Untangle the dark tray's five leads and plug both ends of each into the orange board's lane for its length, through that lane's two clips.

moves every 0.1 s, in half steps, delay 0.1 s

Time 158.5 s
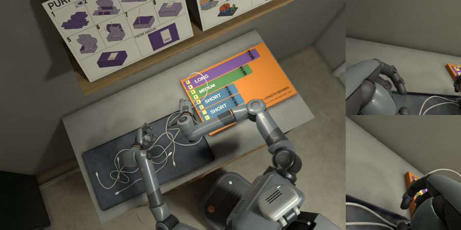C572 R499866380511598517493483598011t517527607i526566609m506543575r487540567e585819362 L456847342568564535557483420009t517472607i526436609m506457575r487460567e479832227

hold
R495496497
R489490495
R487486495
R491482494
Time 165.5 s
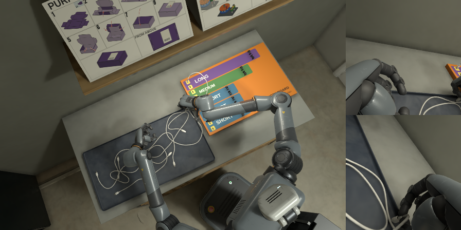C572 R500866382500600499412501548000t517536607i524552609m506544571r487540563e612810368 L456847342568564535557483420009t517472607i526436609m506457575r487460567e479832227

R500496498m500500497r500501498
R501490496t501503499i500496498m500500497
R499482496r500501499
R499478496
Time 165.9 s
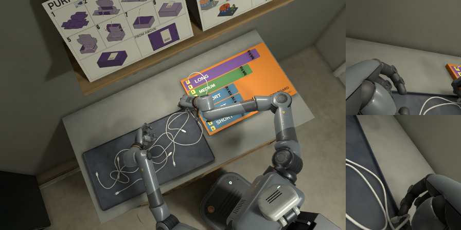C572 R500866382500600499412501548000t517536607i524552609m506544567r487541560e612810368 L456847342568564535557483420009t517472607i526436609m506457575r487460567e479832227

R499476496m500500501
R499474494r500500501
R499472494
R499472494
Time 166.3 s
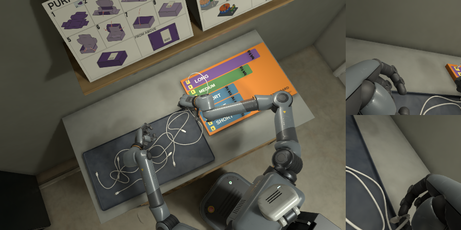C572 R500860381500600499412501548000t517536608i524551609m506544567r487541559e612808368 L456847342568564535557483420009t517472607i526436609m506457575r487460567e479832227

R499480494
hold
R500498500
hold
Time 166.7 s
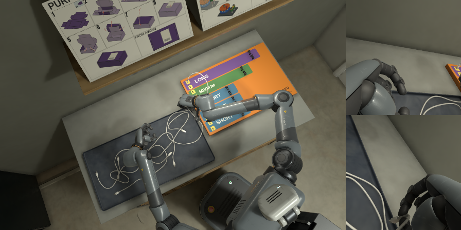C572 R500856380500600499412501548000t517536608i524551609m506544567r487541560e612806368 L456847342568564535557483420009t517472607i526436609m506457575r487460567e479832227

hold
R501494496497496505500
R504486493495494511500 L504500501
R505478489494490517500 L518496510499500498500
R505476489493488521500 L536492521499498496500
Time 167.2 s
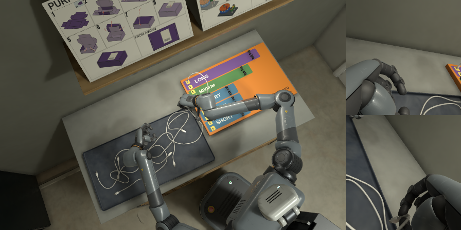C572 R499855379498600498412499547000t517536608i524551609m506544567r487541560e614806368 L456847342568564535557483420009t517472607i526436609m506457575r487460567e479832227

R507474489493488523500 L545492527499496496500
R507474487493488523500e540478495 L547494528499498496500
R505474487493488521500e532480495 L548492530499498496500
R503476486493488521500 L546490530499498496500
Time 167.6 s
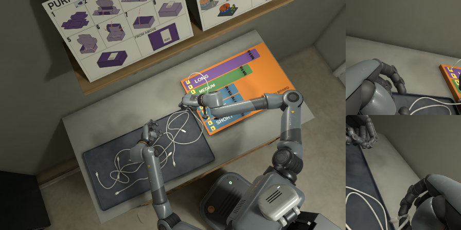C572 R500849376480598492409485539000t517536608i524551609m506544567r487541560e623803367 L465845347570562535557480421009t517472607i526436609m506457575r487460567e480833230

R505476489493488523500 L547492528499498496500
R505476487491486522500 L547492528499496496500
R505476489491488520500 L549492528499496496500
R505478489493490519500 L549490528499498494500
